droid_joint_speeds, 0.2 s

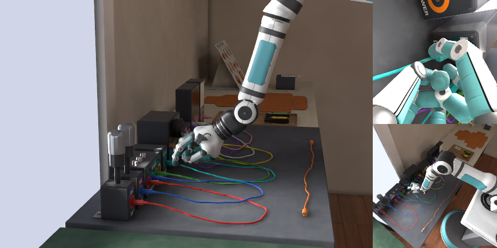R joints -12 68 95 14 -34 67, 739 106 40, 77 2 -63, 22 -95 24, 24, tips 0 18 119, 15 -20 144, 12 17 146, 16 -14 97, 23 8 75. Torso joints 813. Base. Camera 407 1730 519, 18 -96 -21, -98 -19 0

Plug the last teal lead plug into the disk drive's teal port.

[0.00, 0.00, 0.00, 0.00, 0.00, 0.00, 0.81, 0.000, 0.000, 0.000, -0.021, 0.001, -0.004, 0.000, 0.000, 0.000, 0.000, 0.000, 0.000, 0.000, 0.000, 0.000, 0.000, 0.000, 0.000, 0.00]
